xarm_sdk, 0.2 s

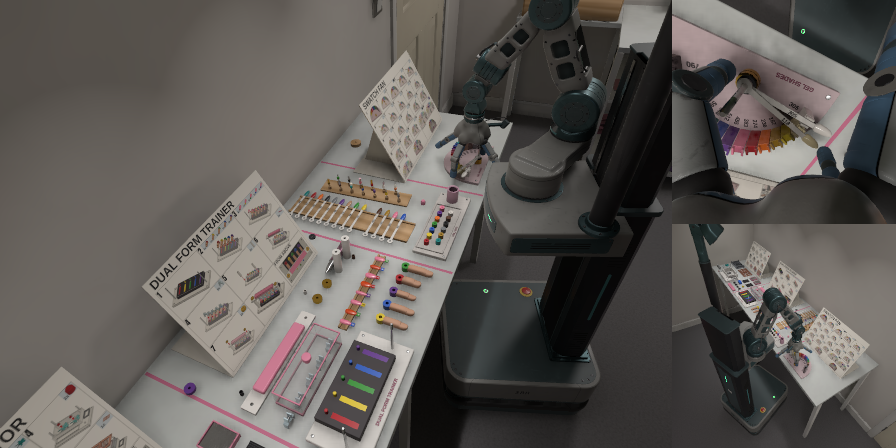R 190 -246 824, 0 0 -100, 66 75 0, 141, tips 0 -80 158, 124 0 138, 0 80 158, -124 0 138. Base. Camera 405 1003 1721, 15 -72 -68, -99 -11 -10
arm.set_servo_cartesian([190.2, -245.6, 824.4, 179.9, 0.0, 138.9])
arm.set_gripper_position(745)
arm.move_thumb(0.0, -79.9, 157.6)
arm.move_index(124.0, 0.0, 138.0)
arm.move_middle(0.0, 79.6, 157.8)
arm.move_ring(-124.0, 0.0, 138.2)
base.move(0.0, 0.0, 0.0)

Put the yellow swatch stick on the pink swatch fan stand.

arm.set_servo_cartesian([190.2, -245.6, 834.3, 179.9, 0.0, 138.9])
arm.set_gripper_position(748)
arm.move_thumb(0.0, -80.2, 157.6)
arm.move_index(123.6, 0.0, 138.4)
arm.move_middle(0.0, 80.0, 157.7)
arm.move_ring(-123.9, 0.0, 138.0)
